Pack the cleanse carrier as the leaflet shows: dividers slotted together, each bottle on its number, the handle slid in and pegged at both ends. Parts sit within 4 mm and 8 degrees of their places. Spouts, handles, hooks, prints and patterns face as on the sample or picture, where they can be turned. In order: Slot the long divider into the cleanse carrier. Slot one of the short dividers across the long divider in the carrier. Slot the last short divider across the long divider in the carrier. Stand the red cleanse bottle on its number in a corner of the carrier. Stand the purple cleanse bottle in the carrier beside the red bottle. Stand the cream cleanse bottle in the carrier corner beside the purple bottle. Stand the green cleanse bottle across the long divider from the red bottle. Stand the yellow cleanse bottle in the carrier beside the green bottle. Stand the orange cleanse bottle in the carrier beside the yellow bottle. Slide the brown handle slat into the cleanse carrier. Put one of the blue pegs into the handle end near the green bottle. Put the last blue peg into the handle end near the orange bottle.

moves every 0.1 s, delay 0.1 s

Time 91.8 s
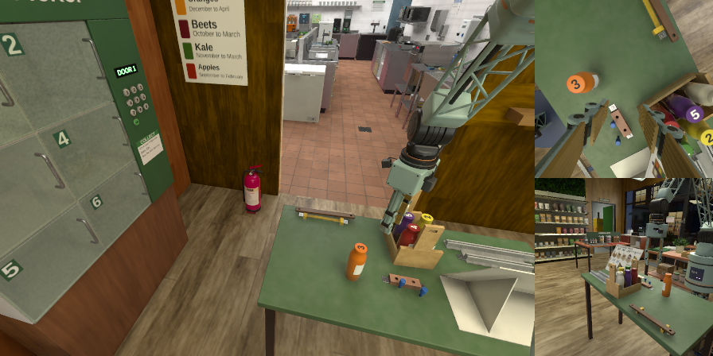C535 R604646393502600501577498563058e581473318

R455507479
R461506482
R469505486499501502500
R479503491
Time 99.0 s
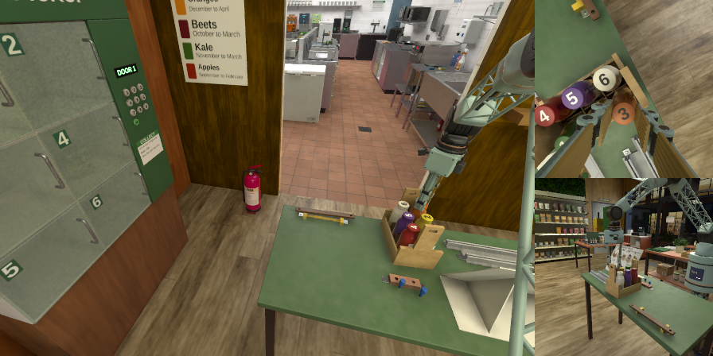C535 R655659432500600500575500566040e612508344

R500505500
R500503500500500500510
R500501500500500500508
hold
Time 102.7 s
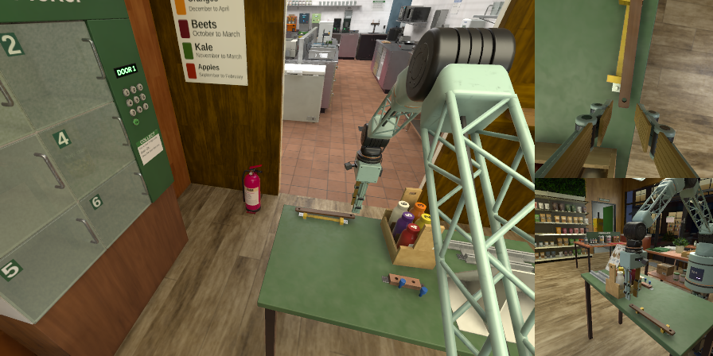C535 R600682454500600499520501598042e582522365

R501506500
hold
hold
hold
hold
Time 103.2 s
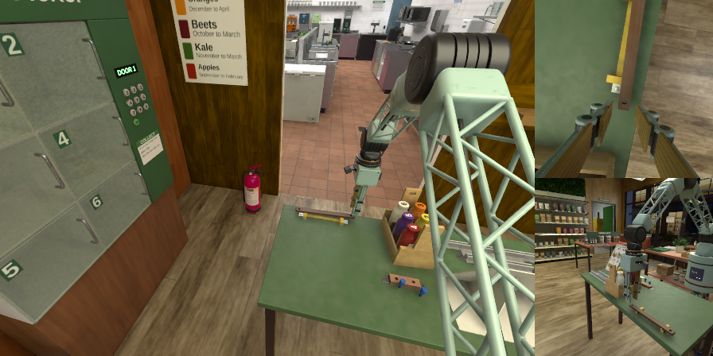C535 R600684454500600500519500598042e582524366

R500507500
R500516500
R500524500
R500526500
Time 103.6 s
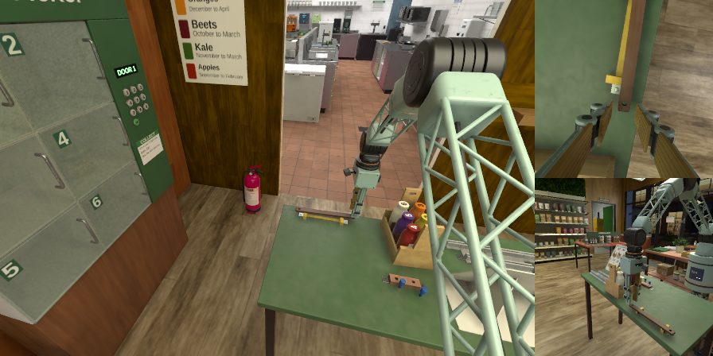C535 R600689454500600500519500598042e582526367

R500522500
R500515501
R500506500
hold
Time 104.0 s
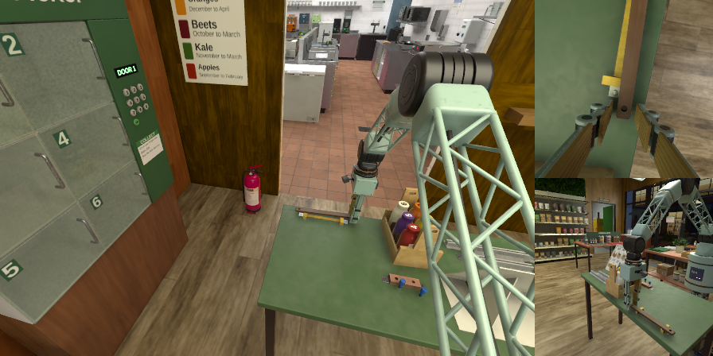C535 R600697454500600500519500598042e583532370

hold
R500499500500500500460
R500500500500500500460
R500501500500500500460
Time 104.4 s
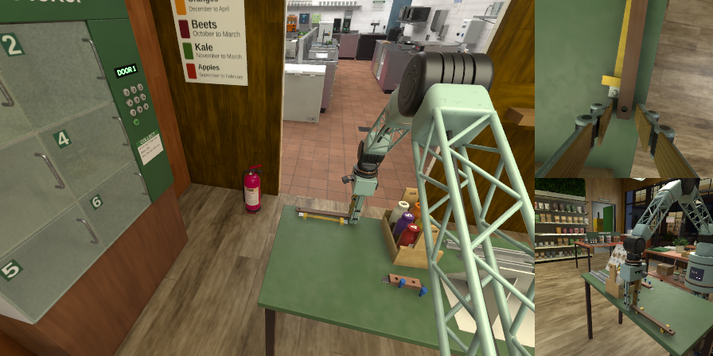C535 R600697454500600500519500598042e583532370

R500501500500500500461
hold
hold
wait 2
R500492500500502500500
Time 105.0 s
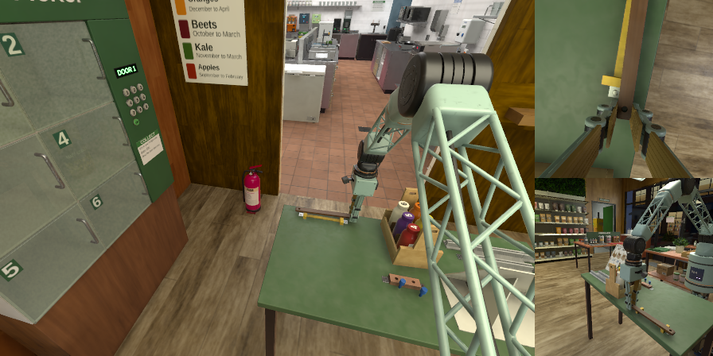C535 R600697454500600500519500598023e583532370

R500482499500505500500
R501467493500509500500
R503460484500513500500
R506463468499515501500
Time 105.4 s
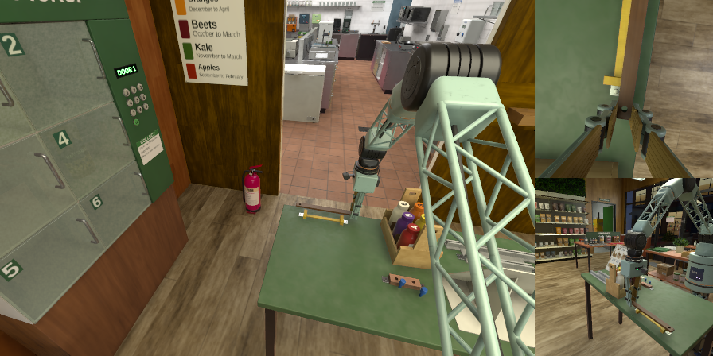C535 R600690453501600501526499597023e583526366

R509473456499515501500
R510482448498515501500
R510484445498515501500
R511487445497514501500
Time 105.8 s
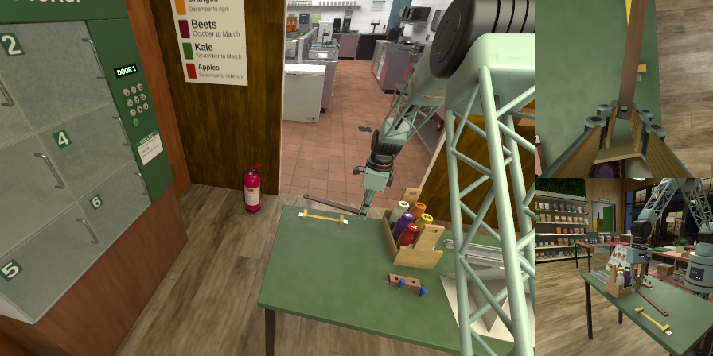C535 R603677436500600502547498588023e584508354

R511487445497514501500
R511486446497514500500
R510486446497514500500
R510486446497514500500
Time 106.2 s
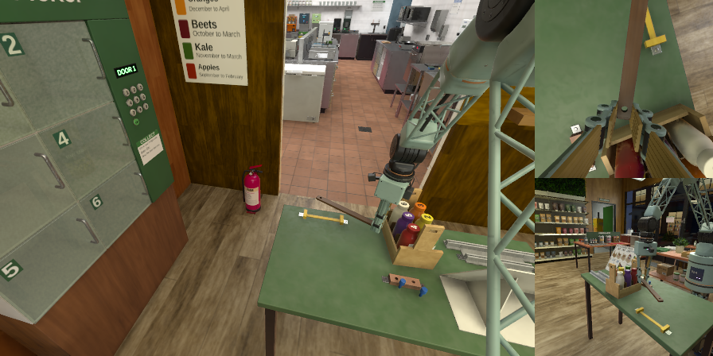C535 R608671412500600502565498576023e588494341

R511487446497514501500
R510486445497515501500
R511486446498515500500
R510486446497514500500
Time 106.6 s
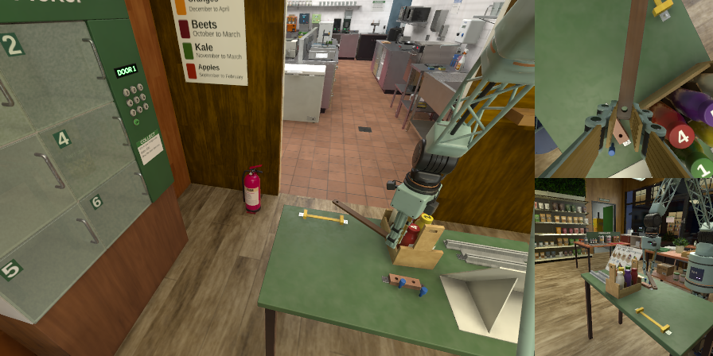C535 R613665389500600502580499560023e591482327

R511487446497514500500
R511487446497514500500
R511486446498514500500
R510486445498514500500
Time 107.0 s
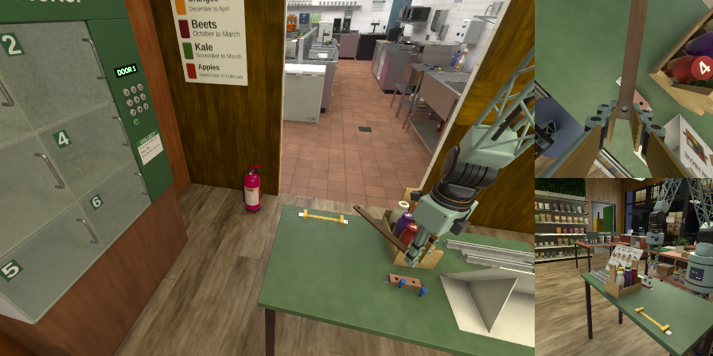C535 R617659366500600502591499541023e593472312

R511486445498514500500
R511486446497514501500
R510487447497515501500
R510487446497515500500
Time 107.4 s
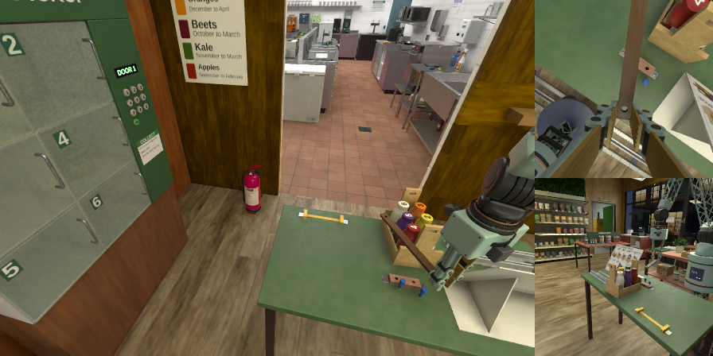C535 R622653343500600502598500521023e595464295

R511487446497514499500
R510489449498513499500
R509493455497513500500
R506504470497511500500
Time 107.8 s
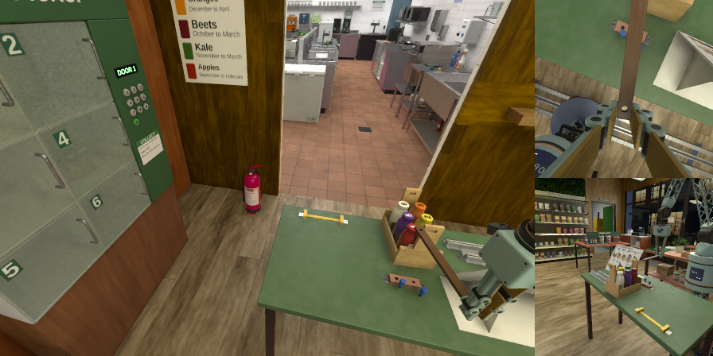C535 R626648323500600502600500502023e595457278

R505515488497509500500
R504516509497506500500
R504510522
R503505523500500499500
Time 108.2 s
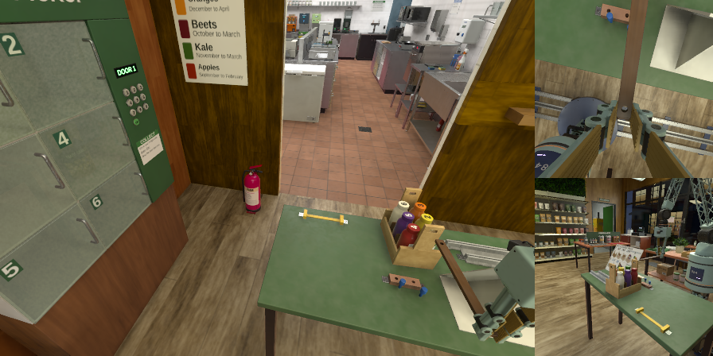C535 R629652314499600500599501485023e599458279

R503502516
R501499508
hold
hold
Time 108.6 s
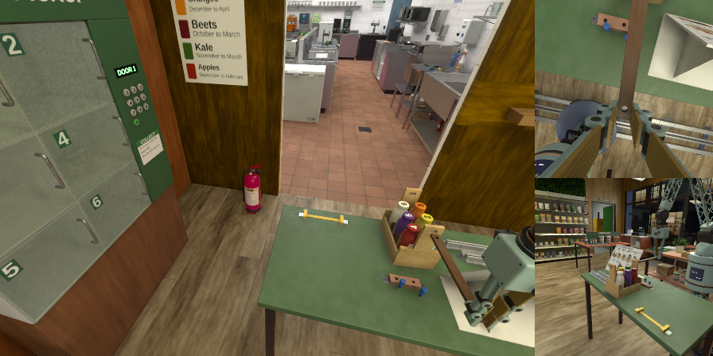C535 R630653321500600499599500485023e600460284

hold
hold
hold
R500500501
R501500503
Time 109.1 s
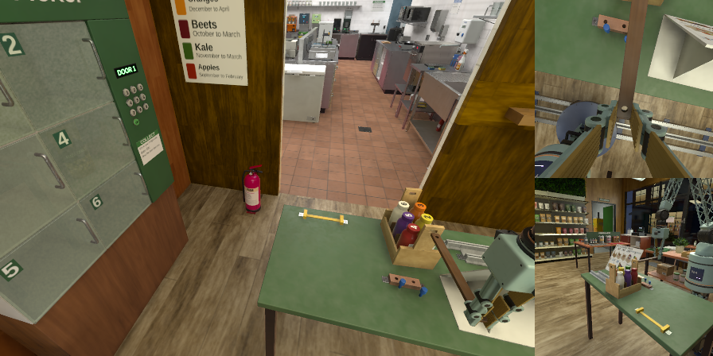C535 R630653321500600500599500485023e600460284

R501500505
R501500506
R501500506
R501500505
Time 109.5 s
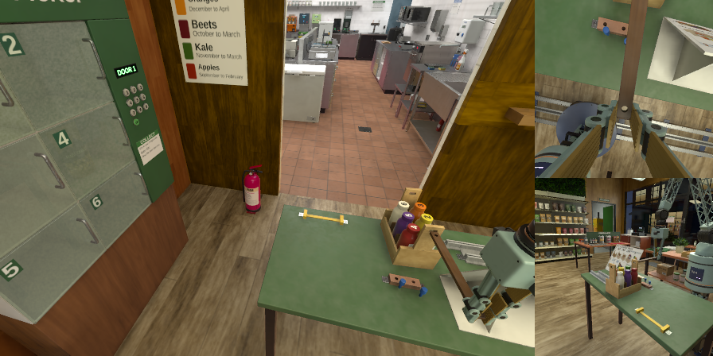C535 R630653323500600499599500485023e600461285

R501500505
R501500506
R501500506
R501500503501500500500
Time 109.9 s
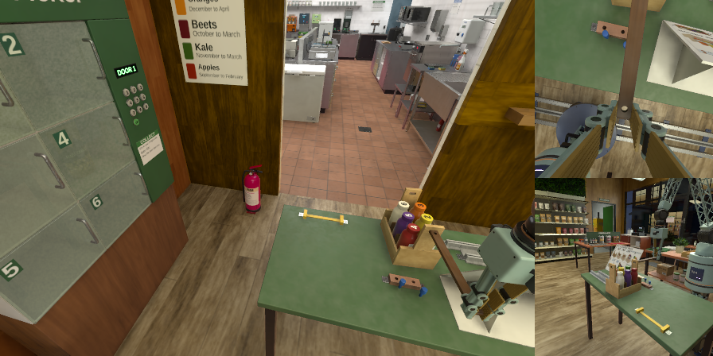C535 R631653326500600500599500485023e600461286

R500500501
hold
hold
R501500506
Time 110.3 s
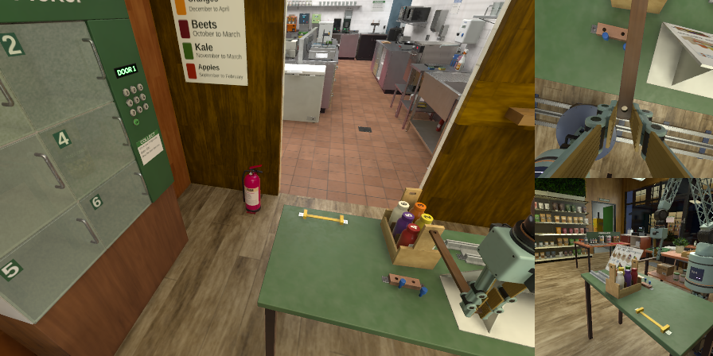C535 R631653326500600500599500485023e600461286

R502500515
R504501526
R506500535
R506500539
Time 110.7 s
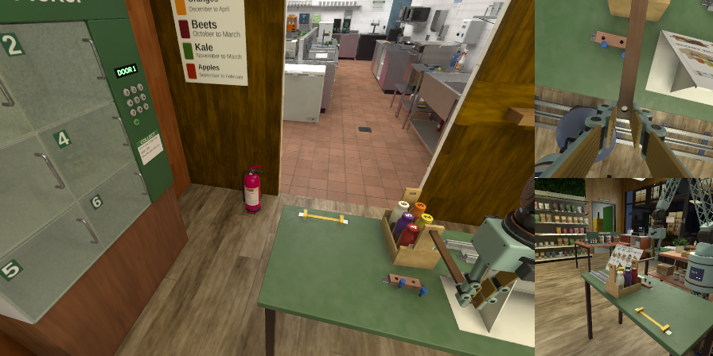C535 R632653334500600499599500485023e600463290

R506500540
R506500540
R506501540
R506500540
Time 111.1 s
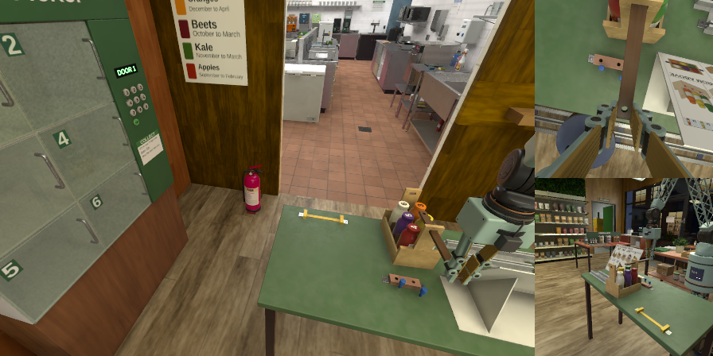C535 R635653351500600499599500485023e601467299

R507501539
R506500536
R505500532
R504499523
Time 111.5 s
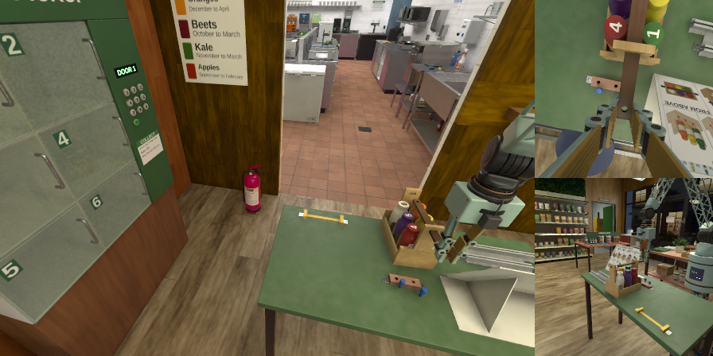C535 R637653367500600499599500485023e602473308

R502499514
R501500506
hold
hold
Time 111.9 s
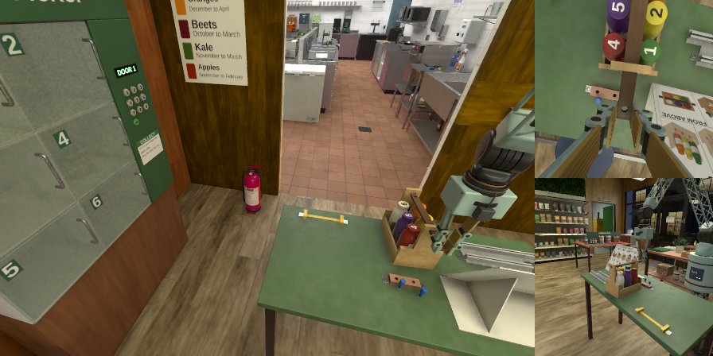C535 R638653373500600500599500485023e602475311

hold
hold
R500499503
R500499505
R501500506
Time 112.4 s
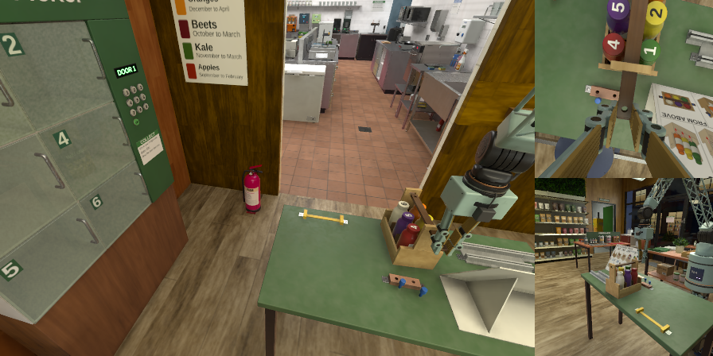C535 R638653373500600500599500485023e602475311

R501500505
R501500506
R501500506
R501500506
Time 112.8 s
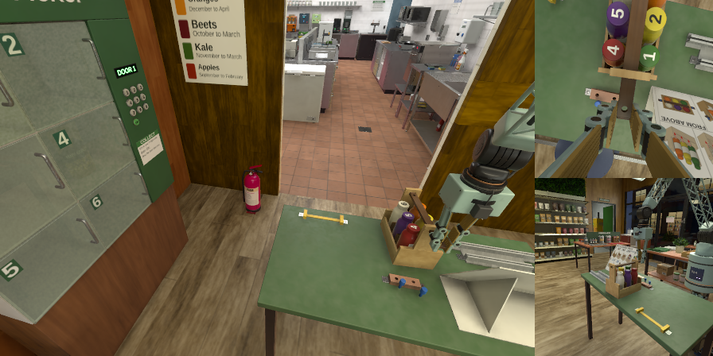C535 R638653376500600500599500485023e602476312

R501500506
R501500505
R501500505
R501500505
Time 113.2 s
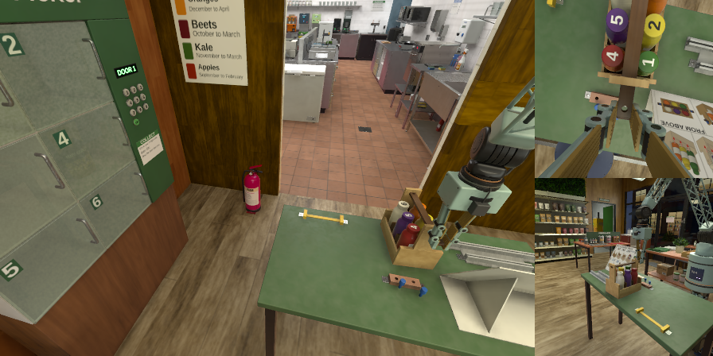C535 R639653378500600500599500485023e603476314

R501500506
R501500506
R501500506
R501500505
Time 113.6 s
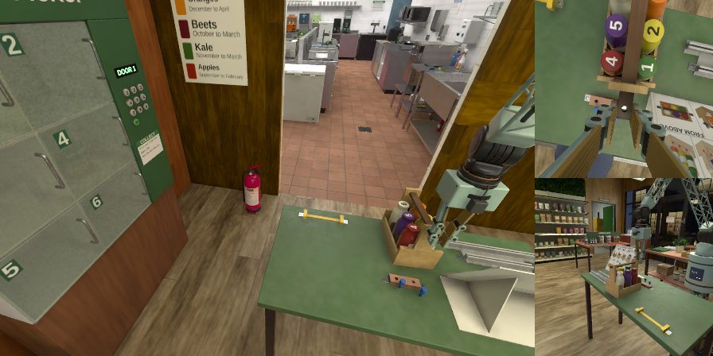C535 R639653381500600500599500485023e603477315

R501500505
R501500506
R501500506
R501499506
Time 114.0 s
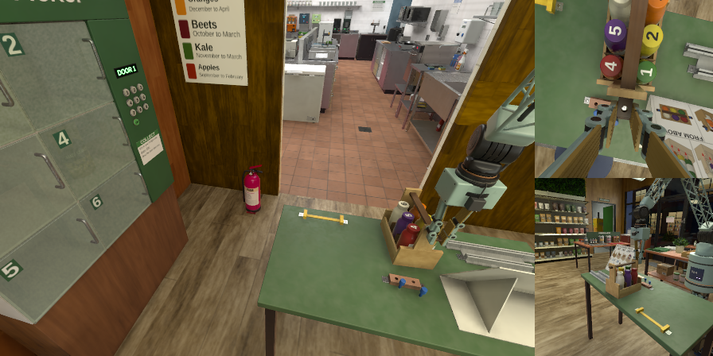C535 R640653383500600500599500485023e603478316

R500499506
R500500504
hold
R500500500
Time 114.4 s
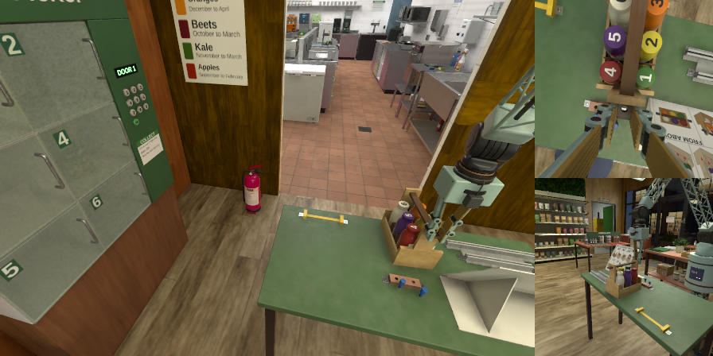C535 R640653385500600500599500485023e603479317

hold
R500500500499500500513
hold
R500500500500500500500
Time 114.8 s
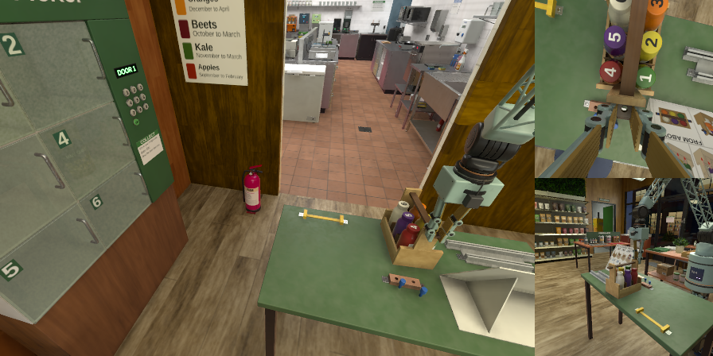C535 R640653385500600500599500485023e603479318

hold
hold
R500495500
R500488500
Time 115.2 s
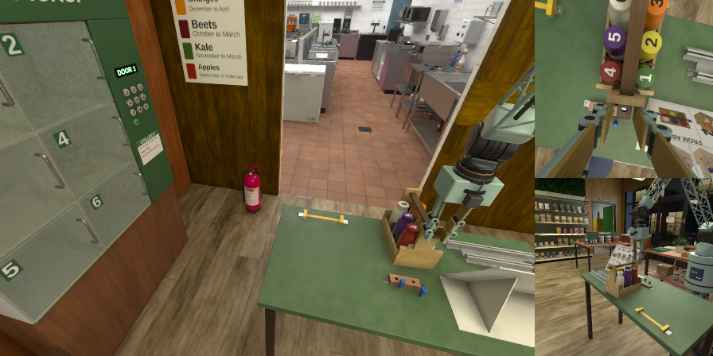C535 R640653385500600500599500485036e603479317

R499478499
R499472499
R497478490
R495492481
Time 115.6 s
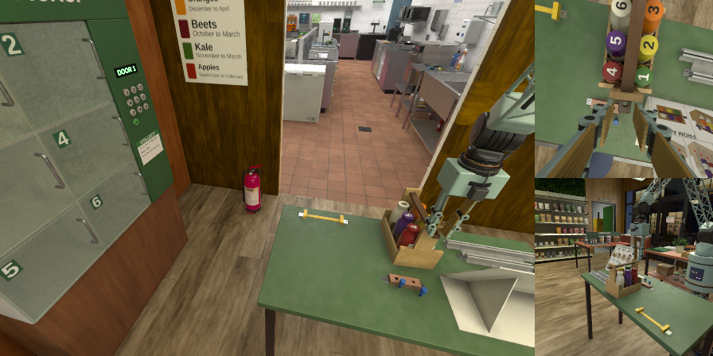C535 R640644385500600500599500485036e601475313

R492510470
R489522462
R489532461
R490538464
